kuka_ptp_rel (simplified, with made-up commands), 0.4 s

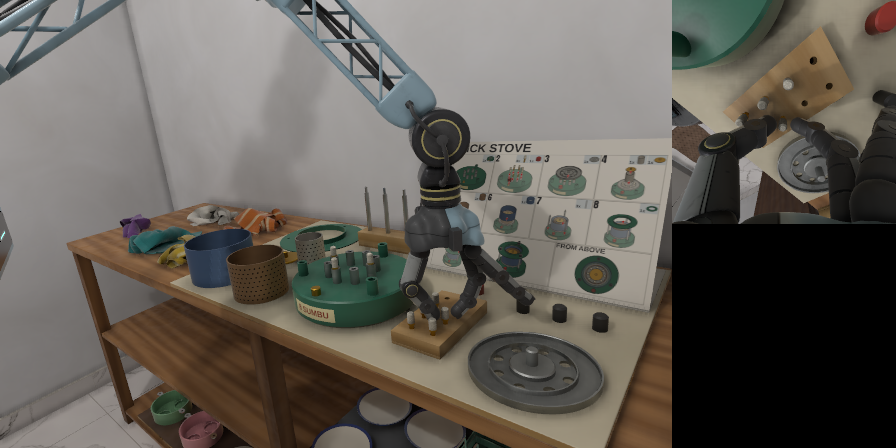R joints 0 54 -22 93 29 39 -12, 752 -195 65, -1 0 -100, 91 -42 -1, 18, tips 0 -22 175, 30 123 159, 0 19 178, -30 123 159. Torso joints 597. Camera 294 -674 419, 47 83 -28, 85 -52 -12

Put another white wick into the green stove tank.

GRIP(7.0)
SET_thumb({thumb_x 0.0, thumb_y 2.4, thumb_z 0.0})
SET_index({index_x 0.0, index_y -1.1, index_z 1.0})
SET_middle({middle_x 0.0, middle_y -4.3, middle_z 0.0})
SET_ring({ring_x 0.0, ring_y -1.1, ring_z 1.0})
